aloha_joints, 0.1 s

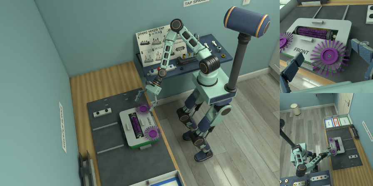R joints 76 63 58 135 -13 -18 116, 528 -10 112, 71 41 -57, 50 -87 0, 134. Torso joints 380. Base. Camera 726 1076 1490, -11 -66 -74, -95 28 -10
[1.318, 1.098, 1.010, 2.358, -0.230, -0.322, 2.021, 0.97, 0.380, 0.000, 0.000, 0.000]

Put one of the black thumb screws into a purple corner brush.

[1.317, 1.101, 1.009, 2.353, -0.232, -0.319, 2.021, 0.97, 0.380, 0.004, -0.002, 0.000]
